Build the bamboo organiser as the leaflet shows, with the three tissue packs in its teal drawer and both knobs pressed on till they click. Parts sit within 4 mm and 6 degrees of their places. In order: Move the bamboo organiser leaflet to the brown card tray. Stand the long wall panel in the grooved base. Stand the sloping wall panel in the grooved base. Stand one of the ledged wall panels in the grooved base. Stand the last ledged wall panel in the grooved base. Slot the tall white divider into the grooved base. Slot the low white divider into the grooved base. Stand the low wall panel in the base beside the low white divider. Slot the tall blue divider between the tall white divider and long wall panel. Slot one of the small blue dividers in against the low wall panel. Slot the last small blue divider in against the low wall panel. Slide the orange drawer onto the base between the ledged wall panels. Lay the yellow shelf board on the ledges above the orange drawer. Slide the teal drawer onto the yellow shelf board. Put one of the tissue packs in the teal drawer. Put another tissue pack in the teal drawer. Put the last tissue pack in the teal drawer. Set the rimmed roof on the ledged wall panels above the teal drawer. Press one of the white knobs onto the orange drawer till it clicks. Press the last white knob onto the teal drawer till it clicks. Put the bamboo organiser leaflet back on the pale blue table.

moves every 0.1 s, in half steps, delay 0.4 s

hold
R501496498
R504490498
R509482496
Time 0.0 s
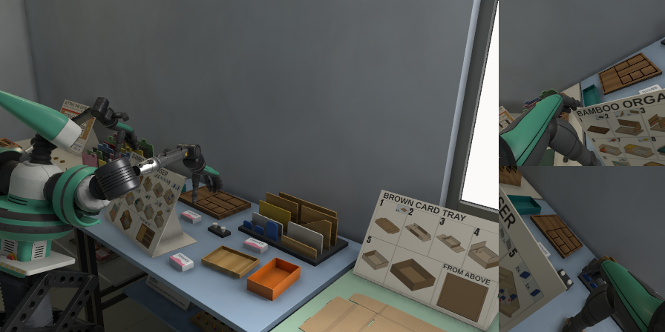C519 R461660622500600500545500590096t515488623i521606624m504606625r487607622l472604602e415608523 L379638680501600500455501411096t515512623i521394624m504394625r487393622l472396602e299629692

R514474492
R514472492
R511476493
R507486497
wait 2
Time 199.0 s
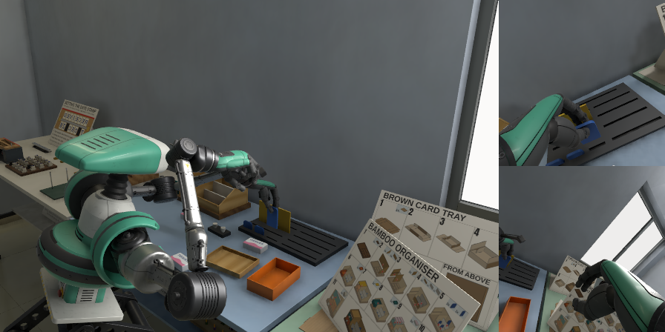C519 R500611525543586526575450544018t515530624i524563625m507563625r490541566l479539559e476640442 L525674629528595486433509426001t515461625i524445626m506445625r489458556l478458551e421666647

L447484602498470501500e460490531
L444488606501468502500e456490531
L443488607501466502500e456490528
L444488606500466500500i497509496r500499500e461492524
L445488607500468500500e464492522
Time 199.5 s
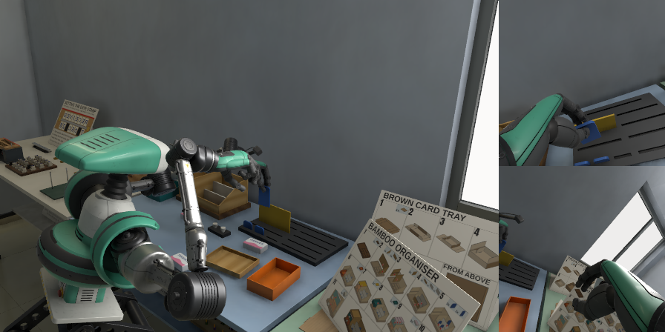C519 R500611525543586526575450544018t515530624i524563625m507563625r490541566l479539559e475640442 L516661646531595490447508416001t515461625i524445626m506445625r489458556l478458551e417661651

L447490606500468500500e466490518
L447488606500468500500e470488516
L445486607500468500500
L444488606501468502500
L447494602501468502500
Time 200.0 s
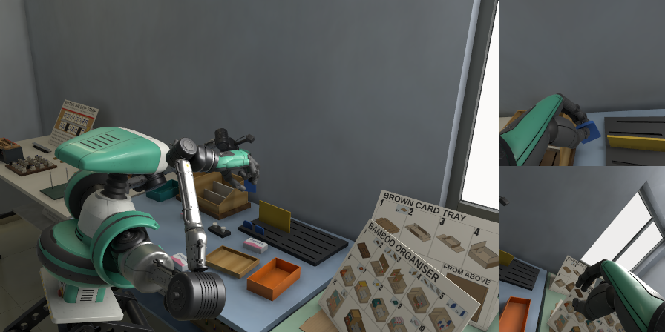C519 R500611525543586526575450544018t515530624i524563625m507563625r490541566l479539559e475640442 L502658673532595498472508404001t515461625i523445625m506445625r490457556l478458551e406658658

L452500594500470500500
L459512580500476500500
L468520563500480500500
L479530543502486499500
L485532525502492499500e483508506
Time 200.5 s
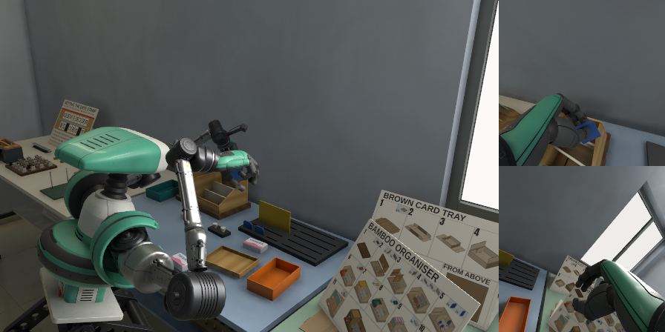C519 R500611525543586526575450544018t515530624i524563625m507563625r490541566l479539559e475640442 L488656700531595506500507400001t515461625i523445625m506445625r490457556l478458551e400656661

L493528511
L498516504500498500500
L500508500
hold
L499500498
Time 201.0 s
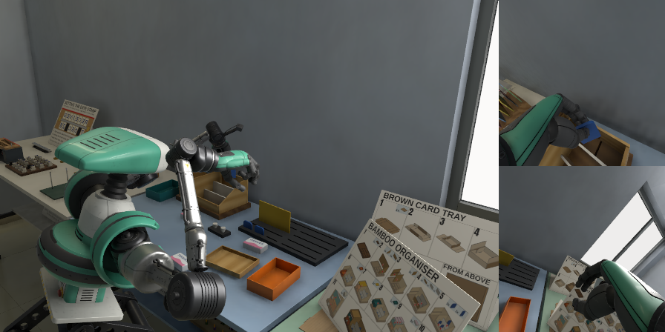C519 R500611525543586526575450544018t515530624i524563625m507563625r490541566l479539559e475640442 L481662715530595511515507401001t515461625i523445625m506445625r490457556l478458551e397657662

L499500498
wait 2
Li499508497
L500502500
L500504500
L501508502499500503500
L501508502
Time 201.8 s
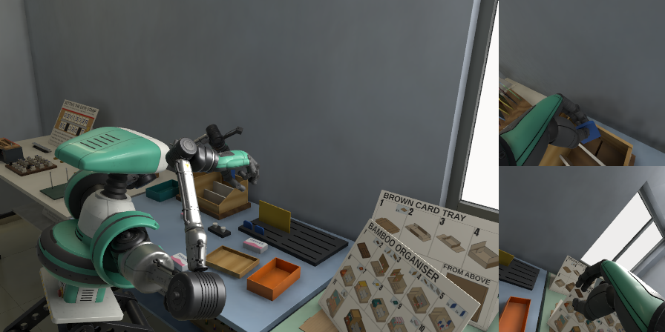C519 R500611525543586526575450544018t515530624i524563625m507563625r490541566l479539559e475640442 L481664715530595511516507402001t515461625i523445625m506445625r490457556l478458551e396657663

L503510501499500503500
L500512500498500501500
L500512500
L500510500
L500510500500498500500
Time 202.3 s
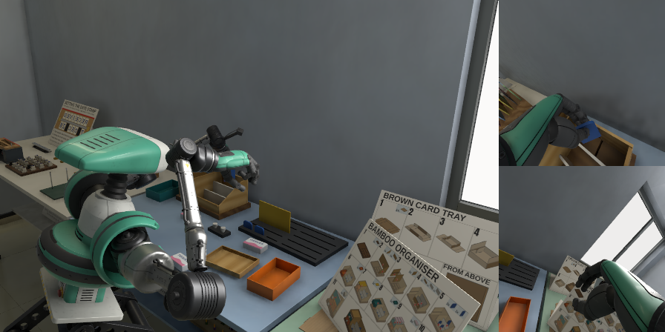C519 R500611525543586526575450544018t515530624i524563625m507563625r490541566l479539559e475640442 L481666716528595511516506401001t515461625i524446625m506445625r490457556l478458551e396658662

L500510500500494500500
L499510498500486500500
L499508498500480500500
L499506498500478500500
L500504500500478500500
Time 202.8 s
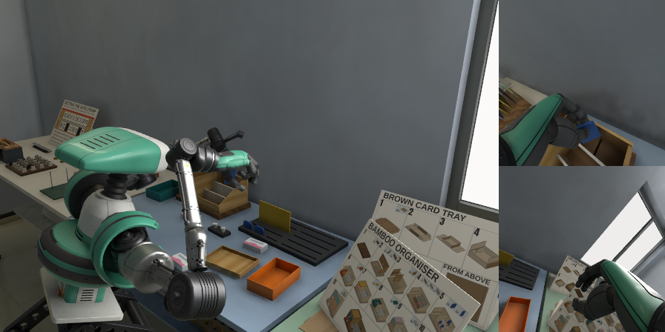C519 R500611525543586526575450544018t515530624i524563625m507563625r490541566l479539559e475640442 L481669716528595510516506402001t515461625i524446625m506445625r490457556l478458551e396659662

L500506500500478500500
L500506500502476499500
L501506497502476499500
L499506498501476502500
L501506497500478500500
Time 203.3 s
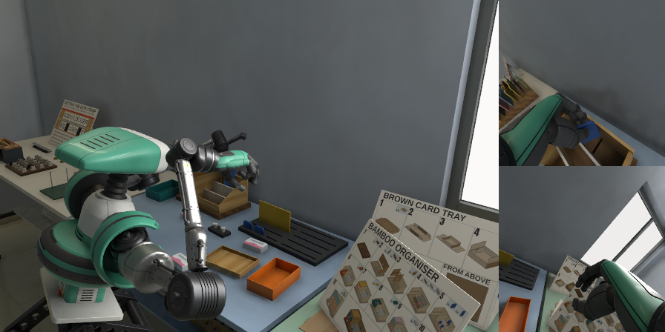C519 R500611525543586526575450544018t515530624i524563625m507563625r490541566l479539559e475640442 L481671716526595514532505405001t515461625i524446625m506445625r490457556l478458551e400659661

L500506500500478500500
L500506500502478499500
L500506500502476499500
L500506500502476499500
L501506497500478500500
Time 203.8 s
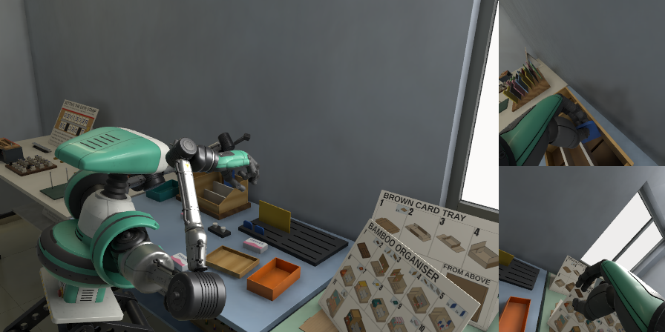C519 R500611525543586526575450544018t515530624i524563625m507563625r490541566l479539559e475640442 L481673716523595520550506414001t515461625i524446625m506445625r490457556l478458551e406658658

L500506500500480500500
L500506500500482500500
L500508500500486500500
L499510498t503486495
L499512498502498499500
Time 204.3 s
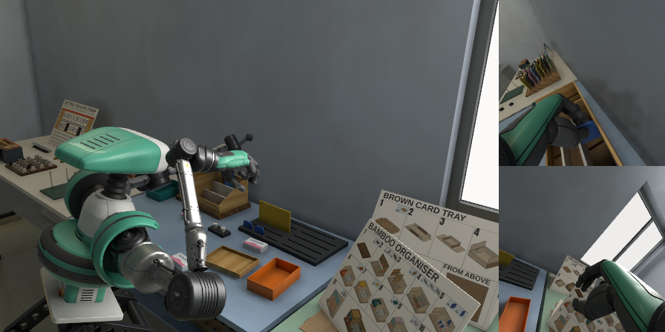C519 R500611525543586526575450544018t515530624i524563625m507563625r490541566l479539559e475640442 L481675716519595524566506425001t515461625i524446625m506445625r490457556l478458551e412657655

L499512498
L500512500
L500510500
L500512500
L499512498
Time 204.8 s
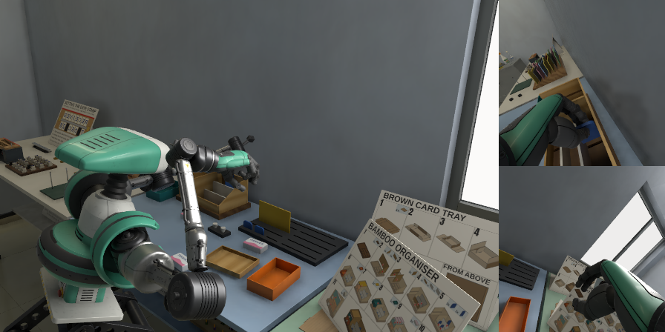C519 R500611525543586526575450544018t515530624i524563625m507563625r490541566l479539559e475640442 L481677715517595526573506432001t515461625i524446625m506445625r490457556l478458551e416657653

L499512498
L499510498
L498510501e493502504
L498512501502500499500e491502505
L498512501
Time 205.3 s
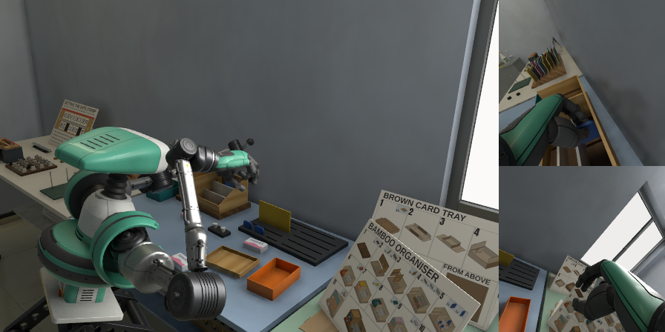C519 R500611525543586526575450544018t515530624i524563625m507563625r490541566l479539559e475640442 L481680715517595527573506432001t515461625i524445625m506445625r490457556l478458551e415659653

L499510498
L499510498
L500512500
L500510500
L500506500
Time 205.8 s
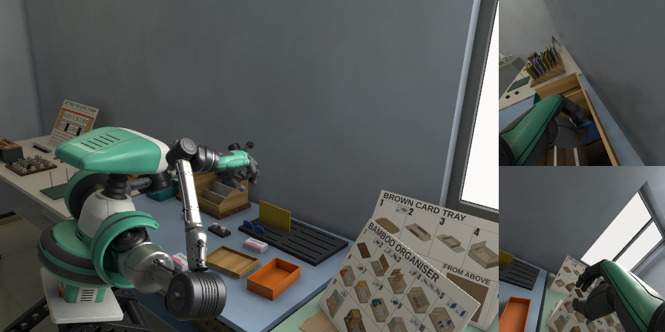C519 R500611525543586526574450544018t515530624i524563625m507563625r490541566l479539559e475640442 L481683716517595527573506432001t515461625i524445625m506445625r490457556l478458551e414660654

L500502500
hold
hold
hold
hold
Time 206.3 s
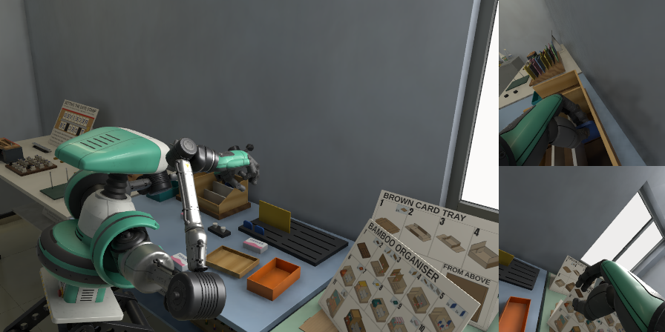C519 R500611525543587526575450544018t515530624i524563625m507563625r490541566l479539559e475640442 L481686715518595527573506432001t515461625i524445625m506445625r490457556l478458551e413661654

L499498498499500498500
L499500498
L499500498499498498500
L499500498499498498500
hold
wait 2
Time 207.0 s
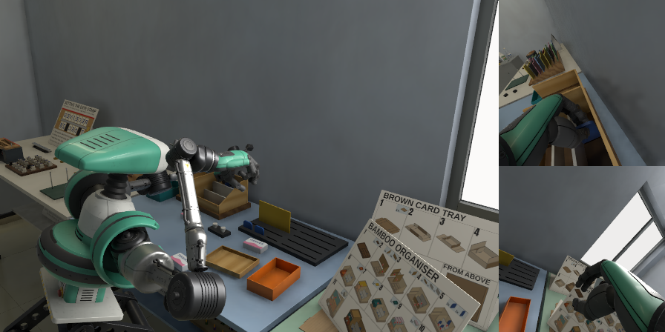C519 R500611525543586526575450544018t515530624i524563625m507563625r490541566l479539559e475640442 L480686715518595527573505432001t515461625i524446625m506445625r490457556l478458551e413661654

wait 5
L500500500
L500502500
L500504500
L500504500498500501500
L500504500
L500504500497500502500
L501506502496500505500
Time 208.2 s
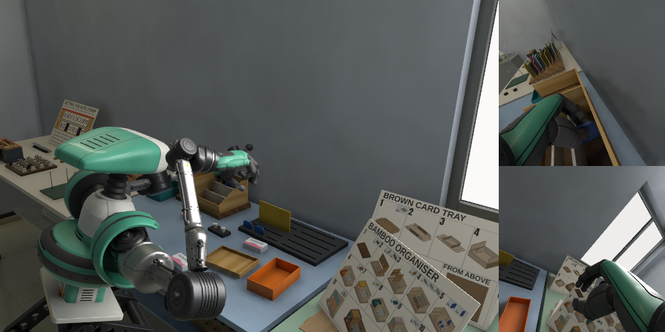C519 R500611525543586526575450544018t515530624i524563625m507563625r490541566l479539559e475640442 L481687715519595527574504433001t515461625i524446625m506445625r490457556l478458551e413662654

L502506503
L501508502
L500508500498500501500
L500508500
hold
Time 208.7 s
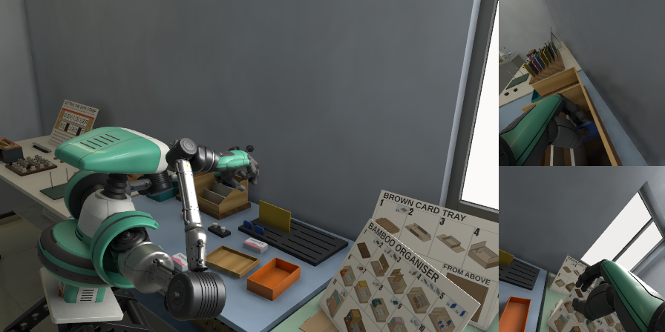C519 R500611525543586526575450544018t515530624i524563625m507563625r490541566l479539559e475640442 L481688715517595524574504433001t515461625i524446625m506445625r490457556l478458551e414661653

hold
hold
hold
Lt501493498i499504499m500503499
Lt499500500i500501500m500501500
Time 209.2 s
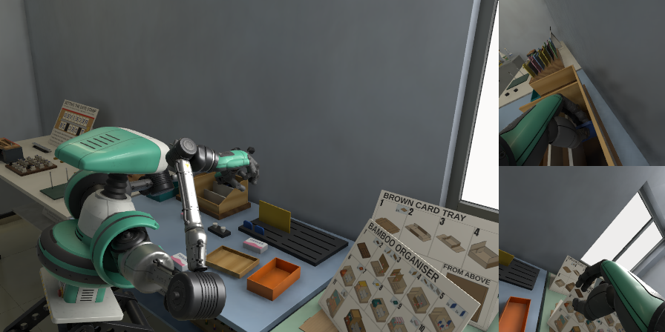C519 R500611525543586526575450544018t515530624i524563625m507563625r490541566l479539559e475640442 L481690715516596523574504433001t515461625i524446625m506445625r490457556l478458551e415661652

Lt500501500i500499500m500499500
Lt500501500i500498500m500498500
Lt500501500i500497500m500497500
Lt500502500i500497500m500497500
Lt500507500i500494500m500494500r500502503l501502502
Lr500503504l500501503
Lt500504500r500502506l501502505
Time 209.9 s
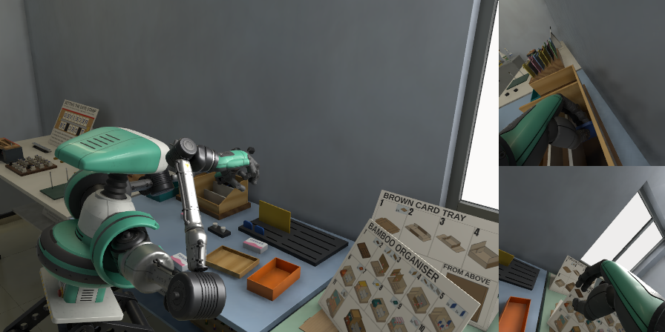C519 R500611525543586526575450544018t515530624i524563625m507563625r490541566l479539559e475640442 L481690716516596523574504433005t515463625i524444626m506443626r490457556l478458551e415661652

Ll500501504
Lt500500499l500500502
Lr500500502l500500502
Lr500500502
Lr500500502
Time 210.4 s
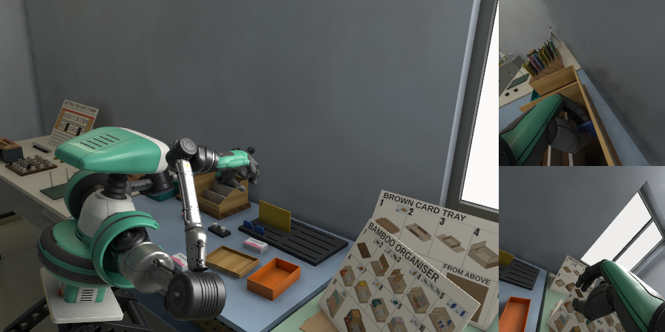C519 R500611525543586526575450544018t515530624i524563625m507563625r490541566l479539559e475640442 L481690716516596523574504433018t515470625i524437626m507437626r490460560l478460554e415661652

Lr500500502l501500501
hold
Ll501500501
Ll500501501
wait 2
L500492500
L500482500
L500464500
L499450498
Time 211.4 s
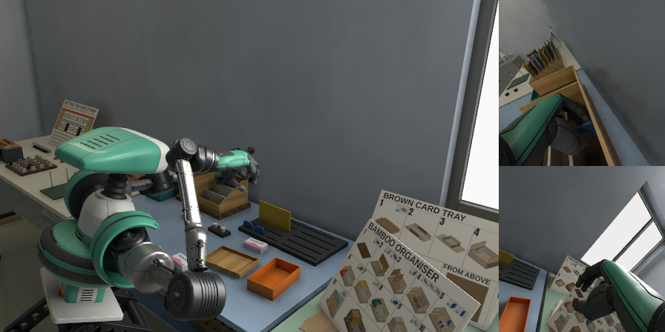C519 R500611525543586526575450544018t515530624i524563625m507563625r490541566l479539559e475640442 L481690716516596523574504433018t515470624i524437626m507436626r490460566l478461560e415661652

L502434492500504500500
L504428484501510502500
L508438467500520504500
L514460450500532507500
L522488431501546509500e467520520
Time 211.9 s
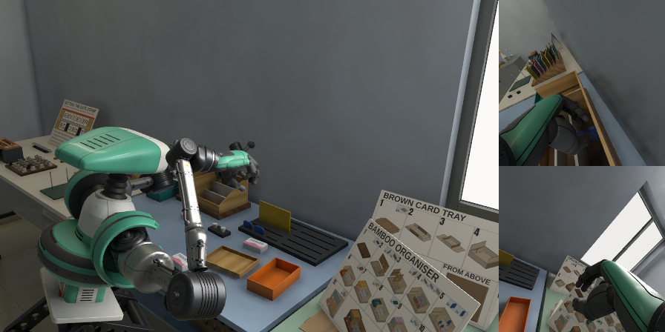C519 R500611525543586526575450544018t515530624i524563625m507563625r490541566l479539559e475640442 L481684716516596523574504433018t515470624i524437626m507436626r490460566l478461560e416658652

L525508417500556512500e461528521
L526522407501562513500e464532517
L529526404499562514500e471530510
L531524404498562513500e478524506
L530526405498562513500e483520506
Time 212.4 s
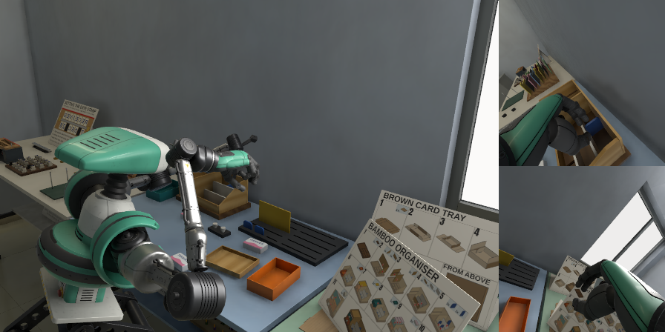C519 R500611525543587526575450544018t515530624i524563625m507563625r490541566l479539559e475640442 L485672704517597520553508416018t515470624i524437626m507436626r490460566l478461560e413657655

L530526405498564513500
L530526405498562513500
L530522405500562512500
L530524405500562512500
L529528408500560512500
